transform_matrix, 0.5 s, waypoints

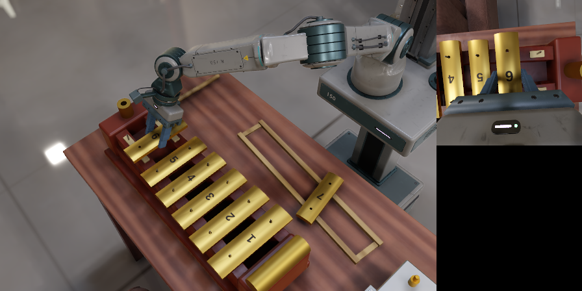R 712 -228 1023, 43 0 -90, 1 -100 0, 50. Camera 1001 479 1970, -34 -49 -81, -76 64 -7
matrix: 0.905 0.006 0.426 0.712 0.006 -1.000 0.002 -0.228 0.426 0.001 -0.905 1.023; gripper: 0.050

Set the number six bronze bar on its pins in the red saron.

matrix: 0.904 0.006 0.428 0.711 0.006 -1.000 0.002 -0.229 0.428 0.001 -0.904 0.998; gripper: 0.040
